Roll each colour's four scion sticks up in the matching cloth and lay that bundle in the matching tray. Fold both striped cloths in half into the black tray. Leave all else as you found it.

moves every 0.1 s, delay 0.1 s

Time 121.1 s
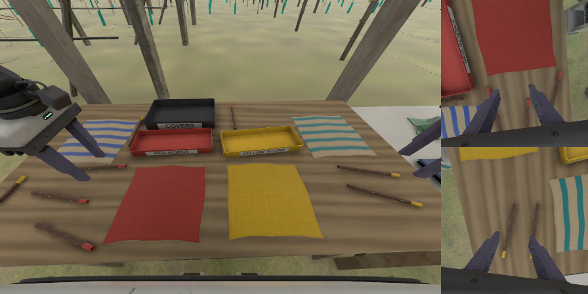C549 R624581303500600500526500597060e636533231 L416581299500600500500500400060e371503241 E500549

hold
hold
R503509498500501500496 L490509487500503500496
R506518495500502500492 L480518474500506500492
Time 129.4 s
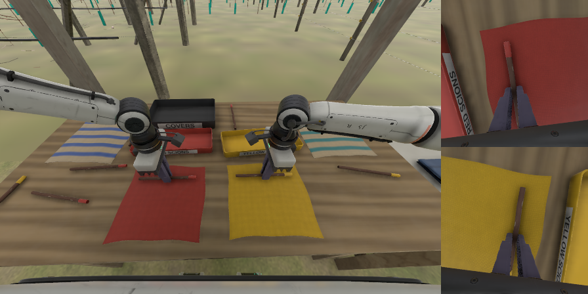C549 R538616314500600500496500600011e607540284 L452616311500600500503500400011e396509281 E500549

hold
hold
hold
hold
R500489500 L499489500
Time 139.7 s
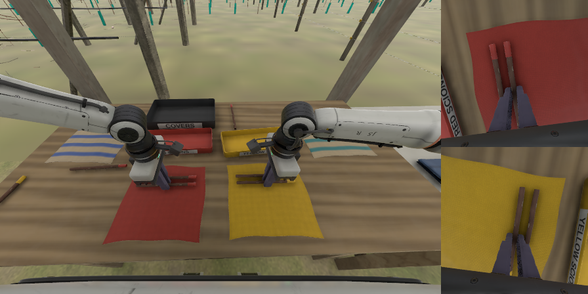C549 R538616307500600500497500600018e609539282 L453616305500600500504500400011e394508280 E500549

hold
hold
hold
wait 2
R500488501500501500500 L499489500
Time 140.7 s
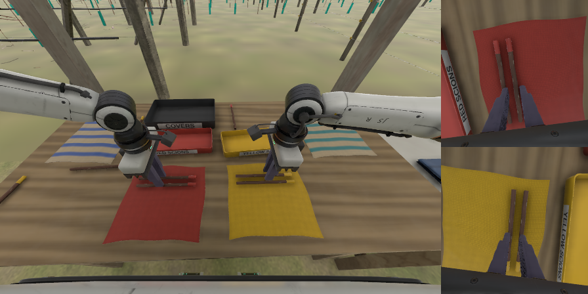C549 R537604313500600505507495600038e608534283 L447606306500600500504500400027e389505273 E500549

R492476538505515502500 L463488510
R492486537505515502500 L467493509
R492495534506515503500 L473498507500499501500
R492500531506514504500 L478500506
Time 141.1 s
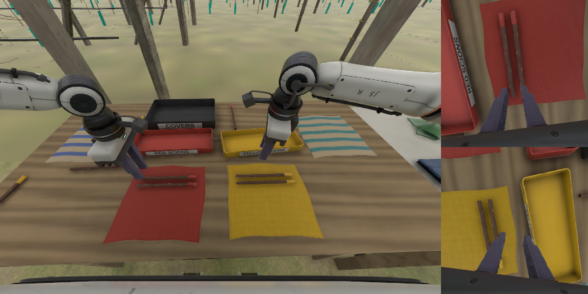C549 R534597329498599513530489595038e602531287 L433603310501600500505500400027e380507264 E500549

R492501530505514505503e492499505 L481500505
R492500529505514505500 L482500505
R491499529506514505500 L483501504
R491500528506514505500 L484500504
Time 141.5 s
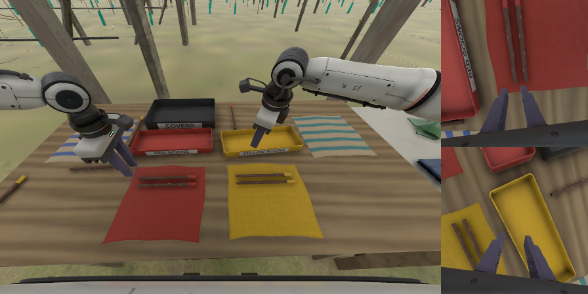C549 R529597344494597522553485583041e598531290 L423603312500600500505500400027e377509260 E500549

R491500528505514505500 L485500504
R491500528505514505500 L486500504500499500500
R491500528505514505500 L486500504
R492500528505514505500 L486500503
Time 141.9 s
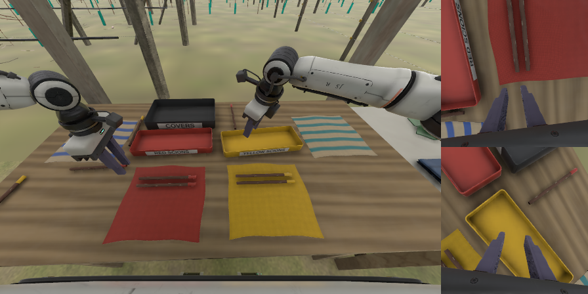C549 R526597355493595529569484570041e593533293 L418603314500600500506500400027e375510258 E500549

R492499528506514505500 L486500503
R492500527506514504500 L486500504e495506495
R492500527505515504500 L486500504e495507495
R492500527505515505500 L485500504
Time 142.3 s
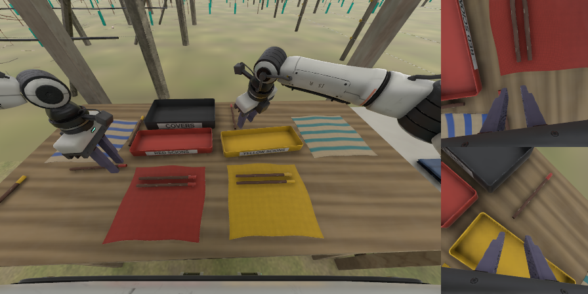C549 R522597369494592538586485549041e586534295 L411603315500600500506500400027e373513255 E500549

R493500528506514505500 L484500504500499501500
R494500528505514505500 L483500504
R494500528505514505500 L482500505
R494500528506514505500 L480500505
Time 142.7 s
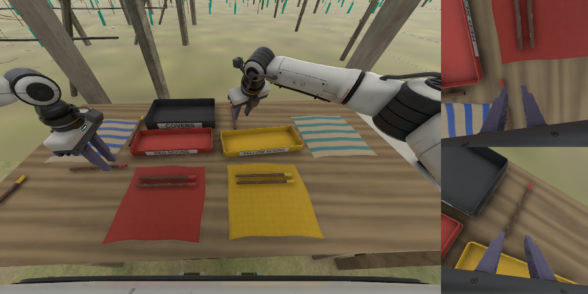C549 R519597380496589545595489531041e577536298 L404603317500600500507500400027e371514253 E500549

R494502528506513505500 L479501505
R495507529507512505500 L476504506500499500500
R495513530508510506500 L473507507
R496521530509509506500 L471511508
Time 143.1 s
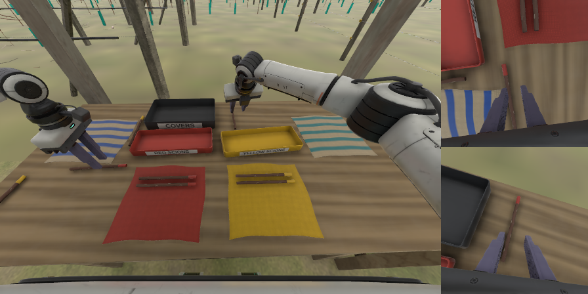C549 R517601394498583556599496510041e568540300 L392605320500600499508499400027e370516252 E500549

R497525528509508506500 L471512508
R498517517506505504500 L482508505
R499505506
L500499500
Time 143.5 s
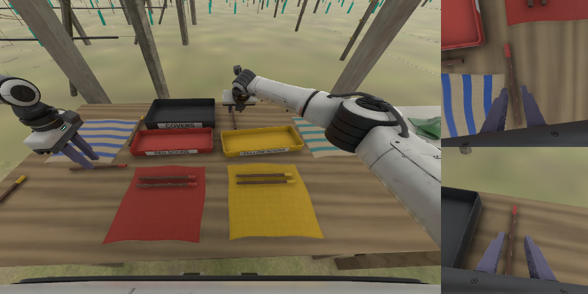C549 R516607400498579561600500503041e563545299 L385608322500600499508499400027e370518252 E500549

hold
R500502501500500500497 L500502500500499500497
R498510504 L501510500e503496505
R496517506 L502517500e505494508
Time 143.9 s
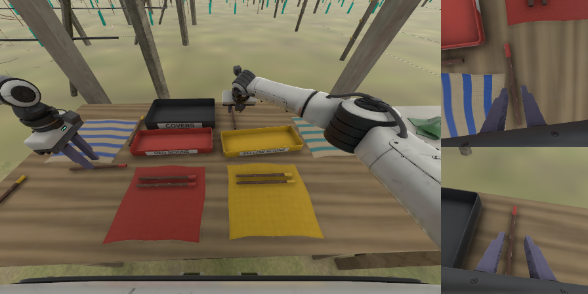C549 R516608401498579561600500503041e561546300 L386610322500600499509499400027e370517253 E500549

R497517506 L501516501e503499506
R499512504 L500513500e501502503
R499507502 L500509500e501501502
R499504501 L500505500
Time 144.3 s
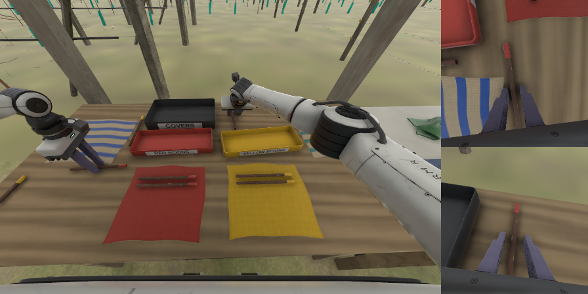C549 R515614403498579561600500503038e556549299 L386616322500600500509500400024e371517256 E500549

R500502500
R500501500 L500501500
hold
hold
R500500500500500500496 L500500500500500500496
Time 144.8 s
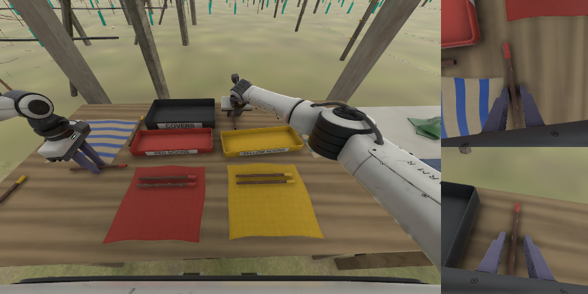C549 R515615403498579561600500503038e555549299 L386616322500600500509500400024e371517256 E500549

hold
hold
hold
R500500500500500500496 L500500500500500500496
hold
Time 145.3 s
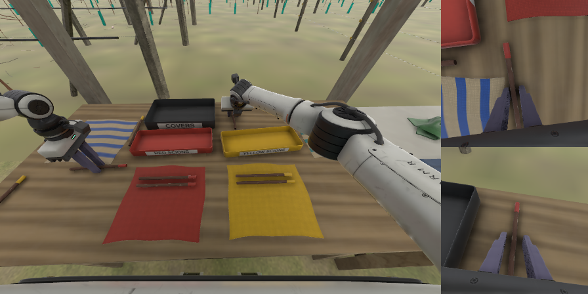C549 R515615403498579561600500503030e556549299 L386616322500600500509500400016e371517256 E500549

R500500500500500500496 L500500500500500500496
hold
R500500500500500500496 L500500500500500500497
hold
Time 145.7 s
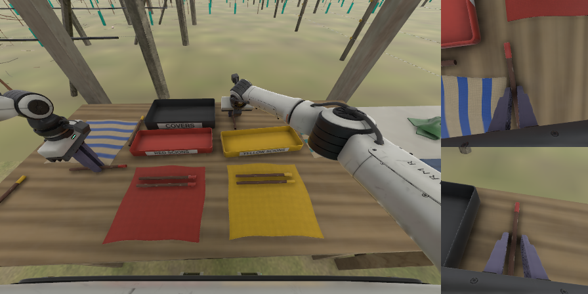C549 R515615403498579561600500503022e556549299 L386616322500600500509500400011e371517256 E500549

R500500500500500500496
hold
R500500500500500500496 L500500500500500500497
hold
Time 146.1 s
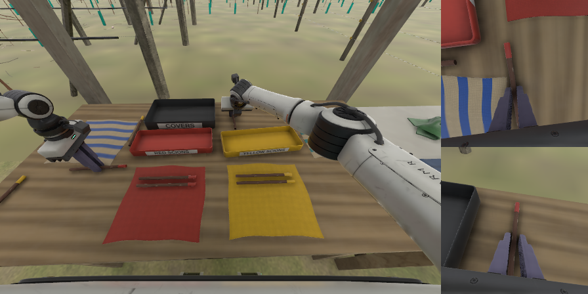C549 R515615403498579561600500503014e556549299 L386616322500600500509500400011e371517256 E500549

R500500500500500500496
hold
R500500500500500500497
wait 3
R500489500 L502492499
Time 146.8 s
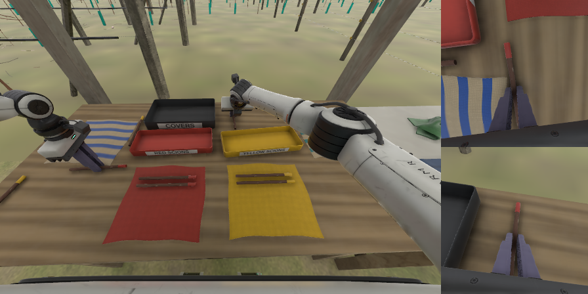C549 R515615403498579561600500503011e556549299 L386616322500600500509500400011e371517256 E500549

R500477499 L504484499
R502468495500499500500 L506478497
R502465489500498500500 L509477493500501500500
R504465480500497500500 L514479490
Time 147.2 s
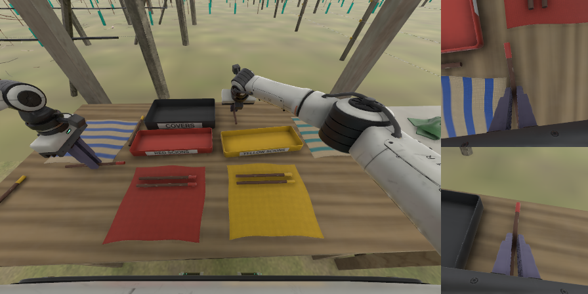C549 R515602401497579562600500505011e563543300 L389608320500600500508500400011e370515252 E500549

R505470471500495500500 L519483487500501500500
R506482466500491500500 L527490486
R507492463499488500500 L535498486500501500500
R508497461499486500500e544496486 L542501486
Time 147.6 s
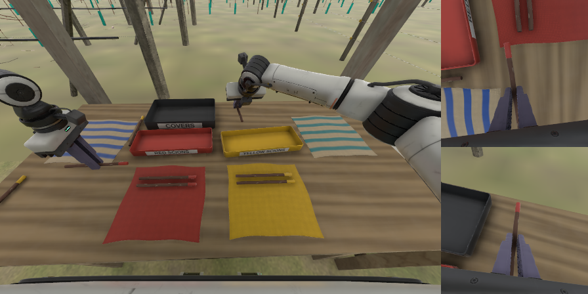C549 R518593386489578561598500517011e582538297 L400603314500600501507501400011e370512250 E500549

R508498460499485500500e543494483 L547501486
R507499459499486500500 L549501486499501499500
R506500458499486500500 L549501486
R504499458499485500500 L548502486
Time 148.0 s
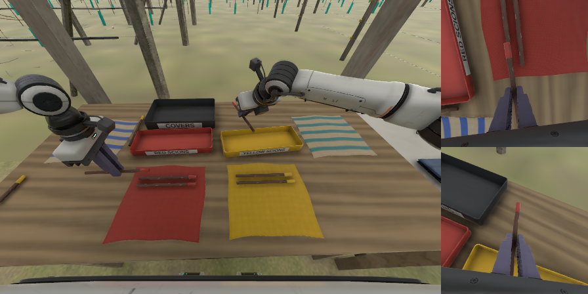C549 R521592368477579557593500538011e600537289 L422603308500600500506500400011e376506257 E500549

R502500457499485500500 L546502486500501500500
R498501457499485500500 L542503487
R495502457499484500500 L538505488
R493503457499484500500e519498483 L535508488500501498500
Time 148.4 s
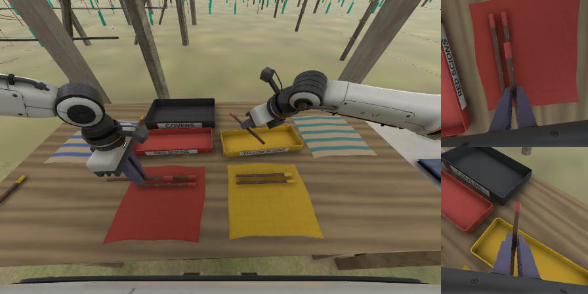C549 R521591349464579550581500558011e611537280 L440605302499600500505500400011e386500267 E500549

R493503457500484500500 L532511488e518500520
R493502460500484500500 L526512490e516502518
R493503464499484500500 L519513493
R493504470499486500500 L510512496
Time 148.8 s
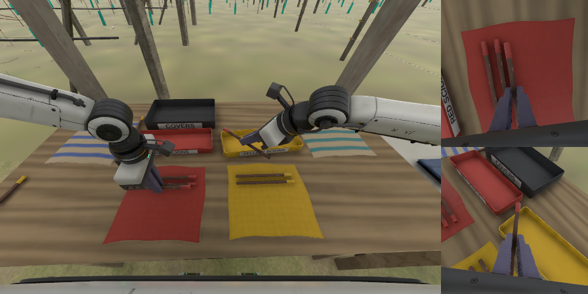C549 R517593330452579539563499578011e618537273 L453611298500600500504500400011e394501275 E500549

R493503476499488500500 L503511499
R494503481499490500500 L500511500
R495503485500491500500 L499510501
R497502491500494501500 L500506500
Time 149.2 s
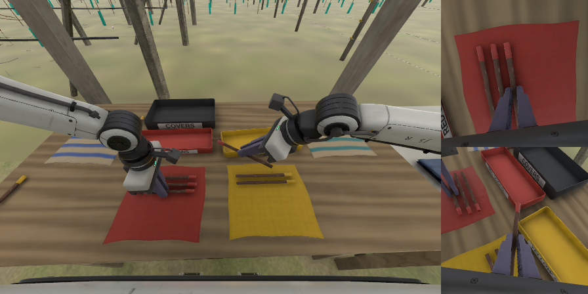C549 R515594322447579532551500586011e620538271 L453616298500600500504500400011e396503278 E500549

hold
hold
hold
L500500501500501500507
hold
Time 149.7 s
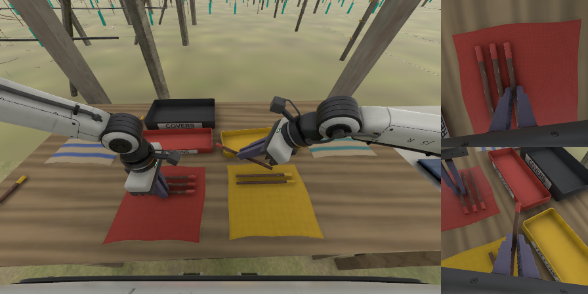C549 R515594321446578531550500587011e620538271 L453616298500600500504500400011e396503278 E500549

L500500500
hold
hold
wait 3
R496501496500498499500 L500488500
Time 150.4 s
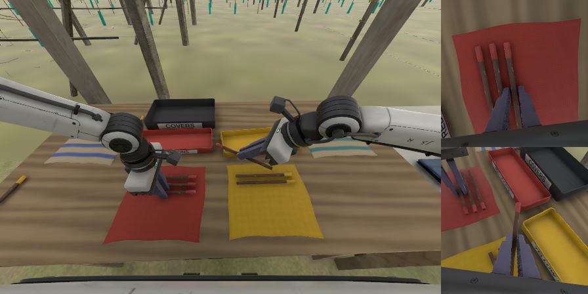C549 R515594321446578531550500587011e620538271 L453616298500600500503500400018e396503278 E500549

R491502490500496499500 L498477500500499500510
R484503485500493500500 L488473500500496500500
R478505482500489500500 L477474500500494500519
R472506479500488500500 L465476500500492501500
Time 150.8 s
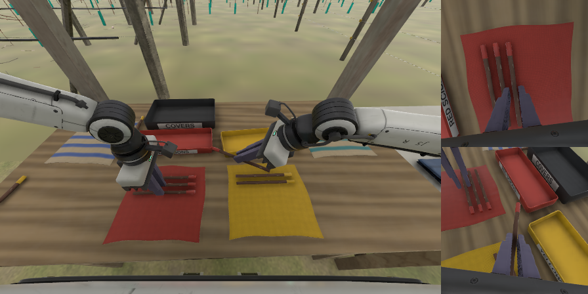C549 R510596317444579526542500591011e617539274 L449606298500600500507500400023e389499269 E500549

R469507479500489500500 L457479499499492501506
R465507479500489500500e479502521 L455483498499492500500
R461506479500489500500 L455487498500490500500
R457506480500490500500 L457489498500489501500e474520464
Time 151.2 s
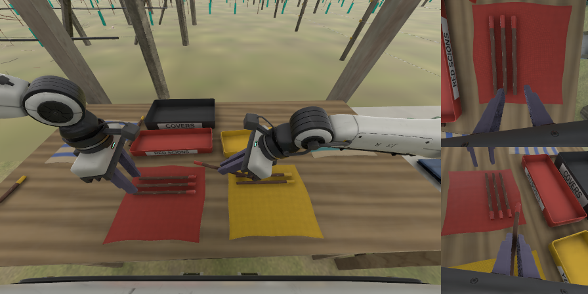C549 R495599307441579516526500597011e607541283 L431598297501600500520500402040e374503251 E500549

R454506481500491501500 L458490498500489502500
R453505482500491501500 L458492498500489502500
R453505483500490500500e456505521 L457493497499489501500
R457506485500491500500e457502517 L456495496499489501500
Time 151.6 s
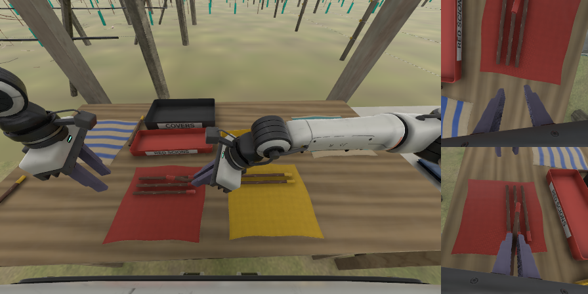C549 R472601298439579506509500600011e588544294 L411593296501600500538500407040e365515236 E500549

R462508487500492500500 L454496497500488501500
R467510489500494501500 L451496497500487502500
R470512491500496501500 L449497496500485502500
R475513493500497500500 L450498496499485501500e500548487
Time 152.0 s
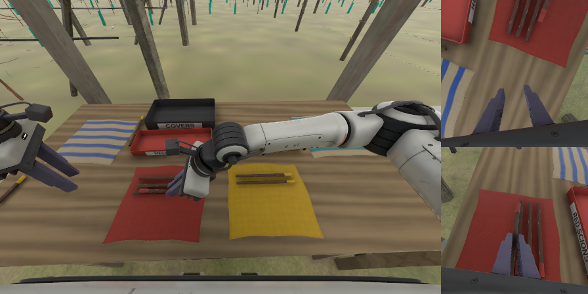C549 R457606293438579500499500600011e573547298 L390591294501600501555500416040e361539226 E500549

R481513494500497500500 L451499495499485501500e503532492
R490511497 L454499495499486502500e502518492
R497509499 L459500495499488502500e501508493
R500508500 L462500496499490502500e501504496
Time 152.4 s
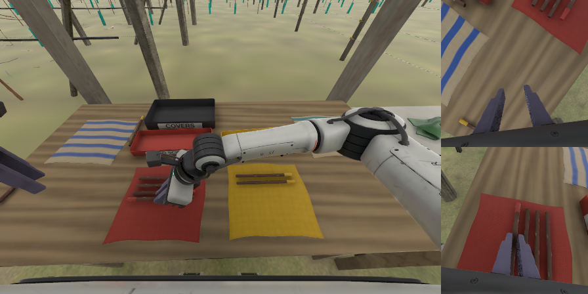C549 R451611291439579498497500600011e567550298 L371591292502600500570499429040e362549222 E500549

R500507500 L465499497500490502500e500499496
R500506500 L468500497500490501500e499495495
R501505500 L473500497500491501500
R500503500 L484499499500494501500
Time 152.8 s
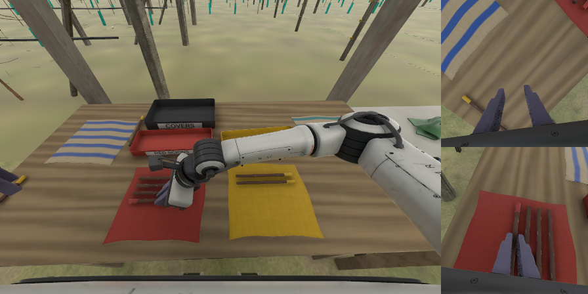C549 R451614291438579498497500600011e567552298 L357591291501600500580499440040e362549221 E500549

hold
L499500500
hold
hold
hold
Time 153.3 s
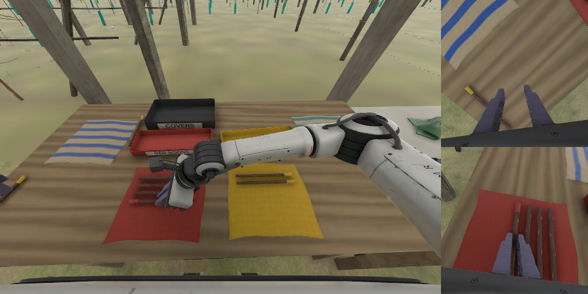C549 R451614291438579498497500600011e567552298 L356591291500600500581500441040e362549221 E500549

L501500502
L501501503
L501502504e500500503
L502502505e500500505
L502502507500499499500e500499506
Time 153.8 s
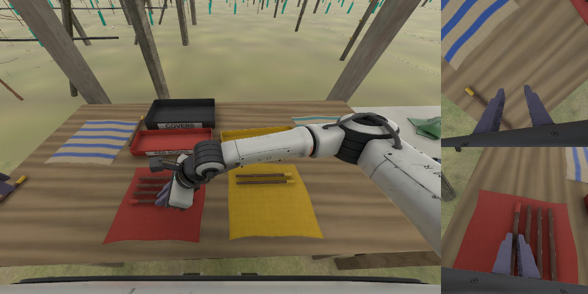C549 R451614291438579498497500600011e567552298 L357591292500600500581499441040e362548222 E500549

L501502508e500499507
L501503508500499499500e500498506
L501503508500499499500e500497506
L500502509500499499500e500497507
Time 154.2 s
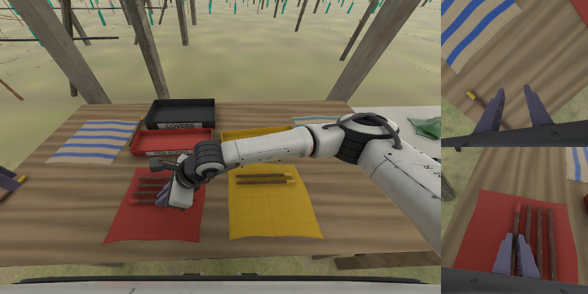C549 R451615291439579498497500600011e567552298 L357593296502600499582498443040e362547225 E500549

L499502509500498500500e499494507
L498502508500497500500e499493506
L496502508500497500500e500495506
L494501508500496501500e500494506
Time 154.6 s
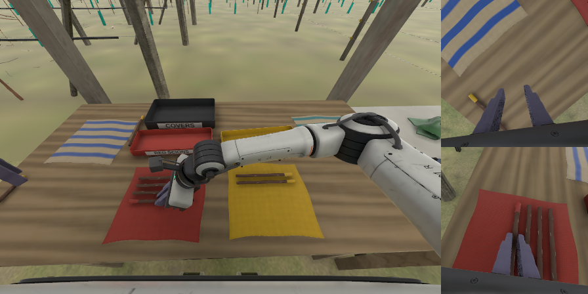C549 R451614291438579498497500600011e567552298 L356593299503600499584497445040e362544228 E500549

L492501506500496501500e500494504
L491501504500495501500e499491503
L488501503500494501500e499490502
L486500501500494501500e499491501
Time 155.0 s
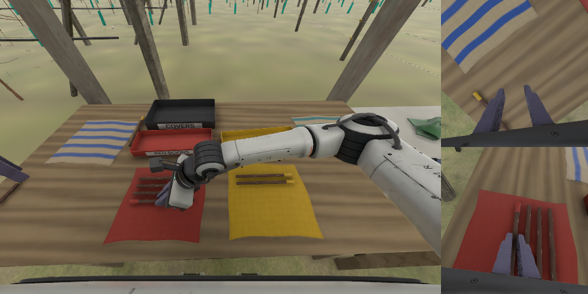C549 R451614291439579498497500600011e567552298 L352594302501600499588499453040e362541229 E500549

L485500499500493501500e498490498
L483501497500492501500e498492498
L482501496500492501500e498493497
L482502494500492501500
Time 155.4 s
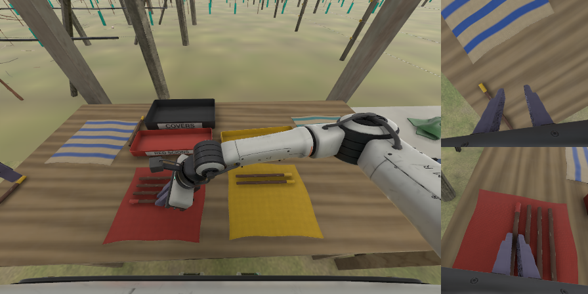C549 R451614291438579498497500600011e567552298 L346594301500600499592499462040e361538229 E500549

L481502492500492501500
L481503491500492501500
L482504490501492501500
L483504490501492501500e499494493
